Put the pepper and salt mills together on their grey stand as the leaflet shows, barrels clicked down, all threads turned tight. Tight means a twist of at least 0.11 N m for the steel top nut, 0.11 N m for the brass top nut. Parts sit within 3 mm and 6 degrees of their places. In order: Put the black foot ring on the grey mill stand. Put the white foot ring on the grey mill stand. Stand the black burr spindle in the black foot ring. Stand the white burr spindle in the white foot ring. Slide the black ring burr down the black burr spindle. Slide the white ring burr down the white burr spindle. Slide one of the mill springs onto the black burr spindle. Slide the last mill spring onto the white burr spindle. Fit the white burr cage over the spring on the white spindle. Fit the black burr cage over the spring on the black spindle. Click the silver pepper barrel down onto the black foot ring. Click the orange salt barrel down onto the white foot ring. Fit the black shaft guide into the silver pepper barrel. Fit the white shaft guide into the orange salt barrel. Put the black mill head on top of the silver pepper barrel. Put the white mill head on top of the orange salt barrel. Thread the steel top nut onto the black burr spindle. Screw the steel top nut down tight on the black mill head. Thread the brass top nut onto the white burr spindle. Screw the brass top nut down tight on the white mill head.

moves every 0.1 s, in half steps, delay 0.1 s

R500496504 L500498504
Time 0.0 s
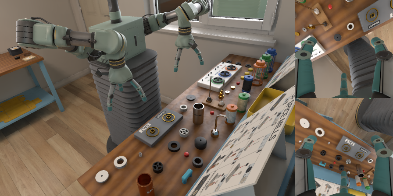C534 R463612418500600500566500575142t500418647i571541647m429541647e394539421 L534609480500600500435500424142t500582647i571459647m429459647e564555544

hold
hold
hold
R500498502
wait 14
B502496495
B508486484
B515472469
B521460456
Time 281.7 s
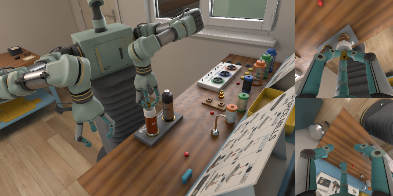C534 R445611365500600500552500586060t500462646i533519646m467519646e378565381 L487622417500600500421500439019t500518646i514491646m485491646e538555465

L500496504500648500500
L500498504500650500500
L500498504500650500500
L500498504500650500500
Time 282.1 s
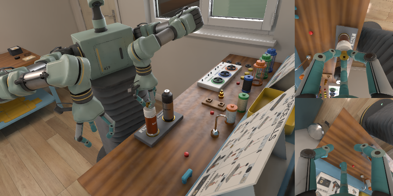C534 R445612365500600500552500586060t500462646i533519646m467519646e378565381 L487622417500600500402500517019t500518646i514492646m485491646e537553465

L502498504500648500500
L500498502500648500500
L500498502500648500500
L500498504500642500500
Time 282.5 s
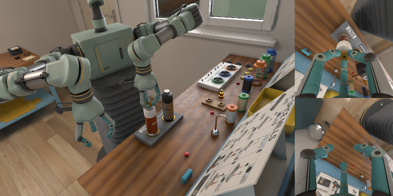C534 R445611365500600500552500586060t500462646i533519646m467519646e378565381 L487622417500600500447500585019t500518646i514492646m485491646e536550466

L502496504500602500500
L502496504500558500500
hold
hold
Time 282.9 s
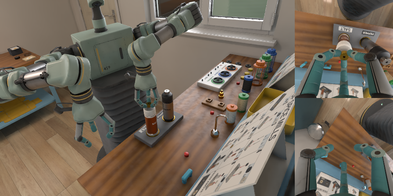C534 R445611365500600500552500586060t500462646i533519646m467519646e378565381 L487622417500600500507500600019t500518646i514492646m485491646e536549466

hold
Lm511508494
Lt500495498i495505497m505504497
Lt500499500i499500500m501500500
Lt500501500i501499500m499499500
Lt500503500i502499500m498499500
Li503499500m498499500
hold
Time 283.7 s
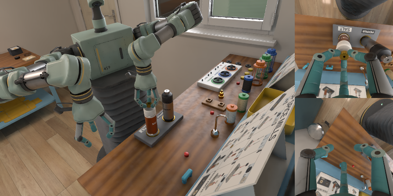C534 R445611365500600500552500586060t500462646i533519646m467519646e378565381 L487622417500600500510500599024t500521646i516490646m483490646e536549466

Li503499500
Lt500501500i502499500m498499500
L500498504500496500500i502499500
L500498502500492500500t500501500i501499500
L500498502500468500500t500501500
L500498502500432500500
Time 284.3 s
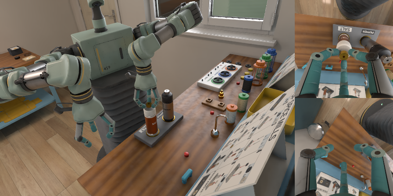C534 R445611365500600500552500586060t500462646i533519646m467519646e378565381 L487622417500600500509500600029t500522646i520489647m481489646e536549466

L500498504500394500500m499499500
L500496504500370500500
L500496504500358500500
L500496502498354500500
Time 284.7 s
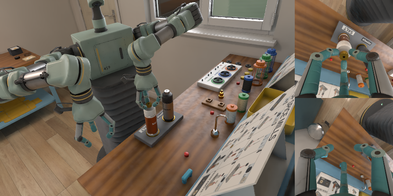C534 R445611365500600500552500586060t500462646i533519646m467519646e378565381 L487622417500600500461500592030t500523646i520489647m480488646e536550466

L500498502498352500500
L500498504500350500500
L500498504500350500500e506524494
L500498502500350500500
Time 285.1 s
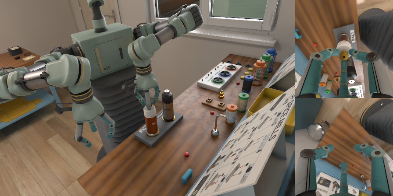C534 R445611365500600500552500586060t500462646i533519646m467519646e378565381 L486622417500600500406500534031t500523646i520489647m479488646e537551465

L502498502500350500500
L502498502500350500500
L500498504500350500500
L500498504500350500500
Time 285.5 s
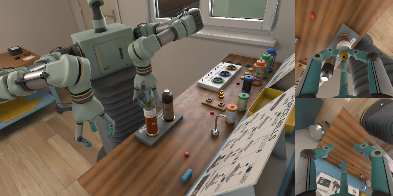C534 R445612365500600500552500586060t500462646i533519646m467519646e378565381 L487622417500600501412500452031t500523646i520489647m479488646e538555465

L500498504500350500500
L500498504500350500500
L500498502500350498500
L500498502500350498500
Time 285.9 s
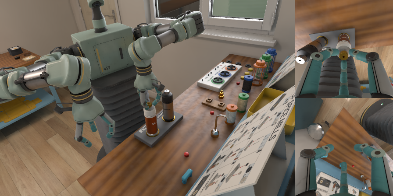C534 R445611365500600500552500586060t500462646i533519646m467519646e378565381 L487622417500600500477500403031t500523646i520489647m479488646e539558464

L500498502500350500500
L500498504500350500500e506534494
L502498504500350500500
L502498504500350500500
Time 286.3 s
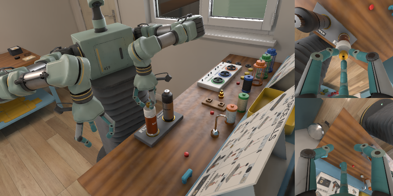C534 R445611365500600500552500586060t500462646i533519646m467519646e378565381 L486622417500600500557500418031t500523646i520489647m479488646e539561464

L500498504500350500500
L500498504500350500500
L500498502500350500500
L500498502500350500500
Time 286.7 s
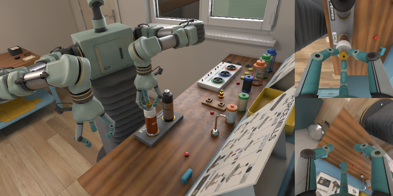C534 R445611365500600500552500586060t500462646i533519646m467519646e378565381 L487622417500600500599500488031t500523646i520489647m479488646e540566463

L500498502500376500500
L500498504500420500500
hold
hold
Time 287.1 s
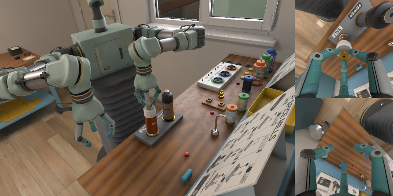C534 R445612365500600500552500586060t500462646i533519646m467519646e378565381 L487622417500600500583500556031t500523646i520489647m479488646e540571462

hold
hold
Lt500496500i497502500m503502500
L502496504i496502500
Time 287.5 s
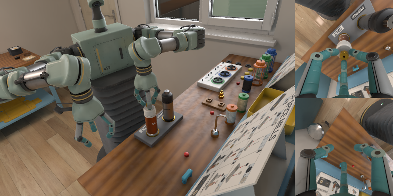C534 R445611365500600500552500586060t500462646i533519646m467519646e378565381 L486622417500600500579500561030t500523646i520489647m479488646e540571462

Lt500496500i496502500m504502500
Lt500496500i496502500m504502500
L500498504t500496500i496503500m504502500
L500498504500508500500t500501500i500501500m501501500
L500500502500546500500t500496498i494503497m504503498
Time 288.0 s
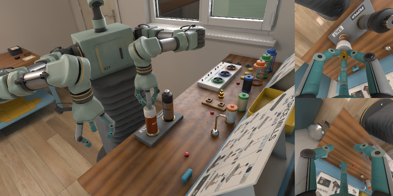C534 R445611365500600500552500586060t500462646i533519646m467519646e378565381 L487622417500600500580500561021t500518647i516491647m484490647e540571462

L500500502500592500500t500492496i489506494m509506495
L500500502500626500500t500488495i486508492m513507493
L500498504500642500500i488509493
L500498504498648500500
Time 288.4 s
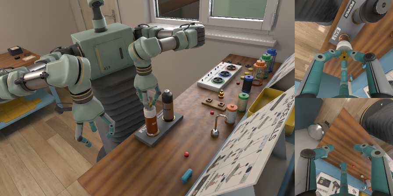C534 R445611365500600500552500586060t500462646i533519646m467519646e378565381 L487622417500600500597500526019t500518646i514490646m484492646e540568462

L500498504500650500500
L500498502500650500500e498480504
L500498502500650500500
L500498502500650500500
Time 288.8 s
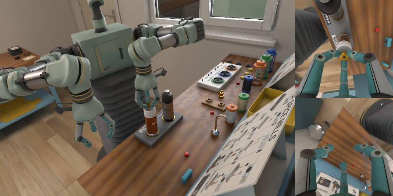C534 R445611365500600500552500586060t500462646i533519646m467519646e378565381 L487622417500600500584500446019t500517646i514490646m484491646e540563463

L500498504500650500500i490510493m513506493
L500498504500650500500
L500498504500650502500
L500498504500650502500
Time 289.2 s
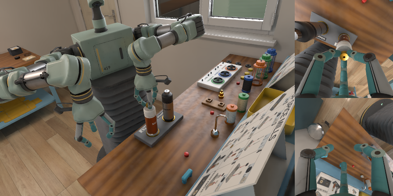C534 R445611365500600500552500586060t500462646i533519646m467519646e378565381 L487622417500600500516500401019t500517646i514491646m485491646e539559464

L500498502500650500500
L500498502500650500500
L500498502500650500500
L500498504500650500500
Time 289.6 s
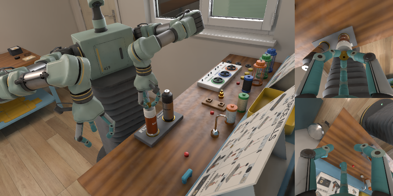C534 R445611365500600500552500586060t500462646i533519646m467519646e378565381 L486622417500600500437500423019t500517646i515491646m485491646e538556465

L500498504500650500500i489509494m511507494
L500498504500650500500
L500498504500650500500
L502498502500650500500
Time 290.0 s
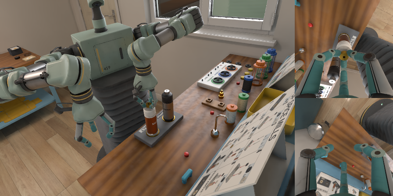C534 R445611365500600500552500586060t500462646i533519646m467519646e378565381 L486622417501600500400501496019t500517646i515491646m485491646e537553465

L502498502500650500500
L500498502500652500500
L500498504500650500500
L500498504500650500500
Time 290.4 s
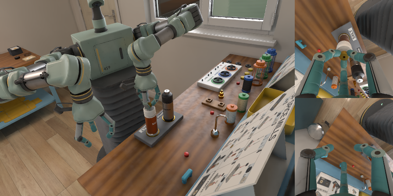C534 R445611365500600500552500586060t500462646i533519646m467519646e378565381 L486622417500600500430500572019t500517646i515491646m485491646e536550465

L500498502500642500500
L500498502500604500500
L500498502500560500500
hold
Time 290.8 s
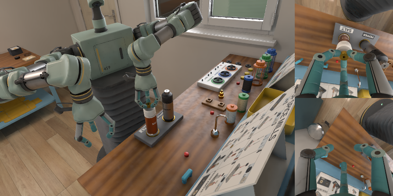C534 R445611365500600500552500586060t500462646i533519646m467519646e378565381 L486622417500600500500500600019t500517646i515491646m485491646e535549466

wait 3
L502496504t500495497i494505497m506504497
Lt500499500i499500500m501500500
Lt500501500i501499500m499499500
Lt500502500i502499500m498499500
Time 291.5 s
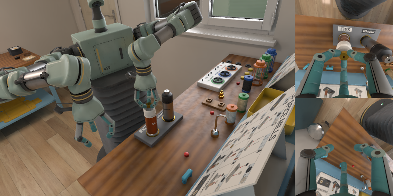C534 R445611365500600500552500586060t500462646i533519646m467519646e378565381 L486622417500600500511500599021t500518647i515490646m484490646e535548466

Lt500503500i503499500m497498500
Lt500503500
Li502499500m499500500
Lt500502500i502499500m499500500
L500498502500496500500m499500500
L500498502500490500500
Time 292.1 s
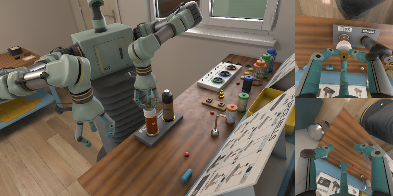C534 R445611365500600500552500586060t500462646i533519646m467519646e378565381 L487622417500600500511500599028t500522647i519489646m481489646e535548466

L500498504500466500500
L500498504500430500500m499500500
L500498504500394500500
L500498504500370500500
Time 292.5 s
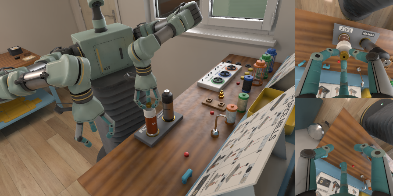C534 R445611365500600500552500586060t500462646i533519646m467519646e378565381 L486622417500600500495500600030t500523647i520488647m480489646e535549466

L500498504500358500500e508520496
L500496504500352500500
L500496502498350500500
L502498502500350500500
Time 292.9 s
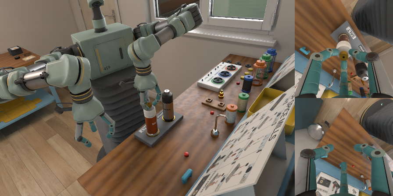C534 R445611365500600500552500586060t500462646i533519646m467519646e378565381 L486622417500600500428500569030t500523647i520488647m480489646e536551465

L500498502500350500500
L500498504500350500500
L500498504500348500500
L500498504500348500500
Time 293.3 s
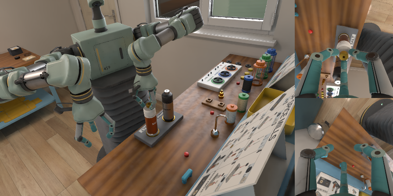C534 R445611365500600500552500586060t500462646i533519646m467519646e378565381 L486622417500600501400500492030t500523647i520488647m480489646e537553465

L502498504500348500500
L502498504500350498500
L502498504500350498500
L500498504500350500500
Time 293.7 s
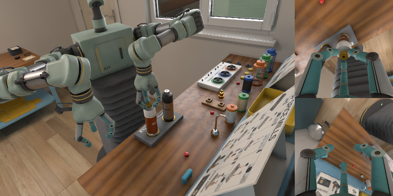C534 R445611365500600500552500586060t500462646i533519646m467519646e378565381 L487622417500600501440500420030t500523647i520488647m480489646e538556465

L500498502500350500500e506530494
L500498502500348500500
L500498504500348500500
L500496504500348500500
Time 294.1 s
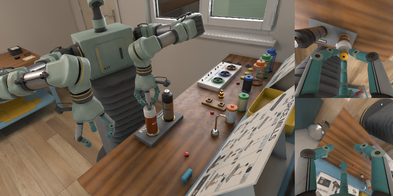C534 R445611365500600500552500586060t500462646i533519646m467519646e378565381 L487622417500600501520501402030t500523647i520488647m480489646e539559464

L500498504500350498500
L500498504500350498500
L500498502500350500500
L500498502500350500500
